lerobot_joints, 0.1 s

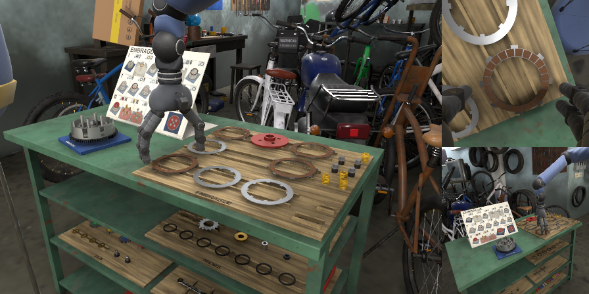R joints 89 37 -116 115 -66 -11 33, 624 -171 56, 0 1 -100, -67 74 1, 134, tips 0 -79 177, 15 77 178, -15 77 178. Torso joints 790. Base. Camera -170 -511 403, 90 24 -37, 25 -97 0
{"j1.pos": 89.2, "j2.pos": 37.4, "j3.pos": -115.9, "j4.pos": 114.9, "j5.pos": -65.9, "j6.pos": -11.4, "j7.pos": 32.9, "grip.pos": 88, "thumb_x.pos": 0.0, "thumb_y.pos": -79.1, "thumb_z.pos": 176.8, "index_x.pos": 15.2, "index_y.pos": 77.3, "index_z.pos": 177.8, "middle_x.pos": -15.2, "middle_y.pos": 77.1, "middle_z.pos": 178.4, "t1.pos": 789.7, "forward.pos": 0.0, "left.pos": 0.0, "turn_left.pos": 0.0}

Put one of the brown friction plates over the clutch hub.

{"j1.pos": 88.9, "j2.pos": 37.3, "j3.pos": -116.0, "j4.pos": 114.8, "j5.pos": -65.7, "j6.pos": -11.7, "j7.pos": 32.8, "grip.pos": 88, "thumb_x.pos": 0.0, "thumb_y.pos": -79.2, "thumb_z.pos": 176.8, "index_x.pos": 15.2, "index_y.pos": 77.3, "index_z.pos": 178.6, "middle_x.pos": -15.2, "middle_y.pos": 77.5, "middle_z.pos": 178.4, "t1.pos": 789.5, "forward.pos": 0.0, "left.pos": 0.0, "turn_left.pos": 0.0}
